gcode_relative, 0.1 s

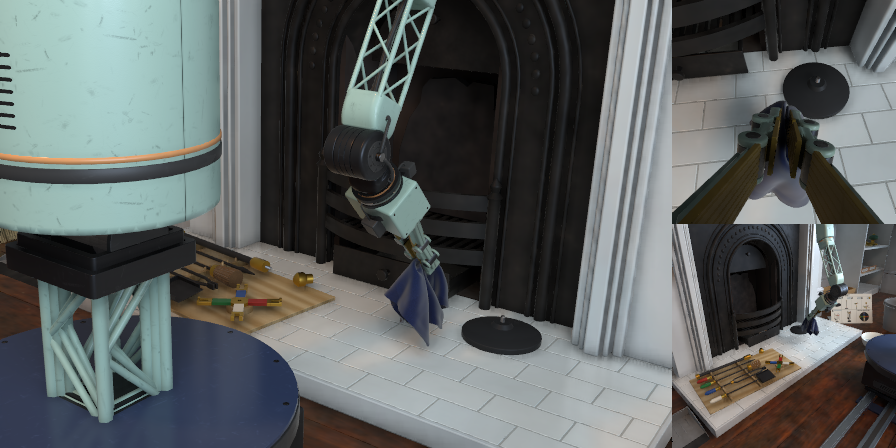R 731 -62 252, 67 -7 -74, -22 -97 -11, 9. Base. Camera -618 -772 794, 79 54 -30, 57 -82 3

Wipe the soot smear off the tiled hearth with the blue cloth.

G91 G1 X-1.1 Y-26.3 Z1.7 A-0.1 B-0.5 C-2.2 S5.8
